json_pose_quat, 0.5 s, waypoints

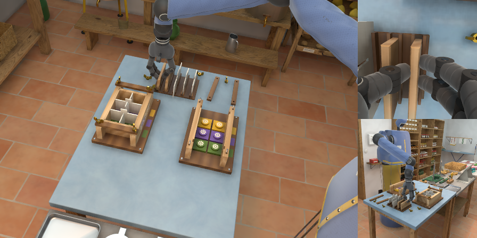R 945 -462 61, 0 0 -100, 97 26 0, 7, tips 0 -19 176, 15 10 178, -15 10 178. Base. Camera 413 602 1108, 24 -62 -75, -89 -45 9
{"arm": {"position": [0.945, -0.462, 0.061], "rotation": [0.001, 0.609, 0.793, 0.002], "gripper": 0.007, "thumb": [0.000, -0.019, 0.176], "index": [0.015, 0.010, 0.178], "middle": [-0.015, 0.010, 0.178]}, "base": [0.000, 0.000, 0.000]}

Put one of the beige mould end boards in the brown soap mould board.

{"arm": {"position": [0.939, -0.461, 0.109], "rotation": [0.001, 0.611, 0.792, -0.002], "gripper": 0.000, "thumb": [0.000, -0.005, 0.170], "index": [0.015, 0.001, 0.173], "middle": [-0.015, 0.000, 0.174]}}
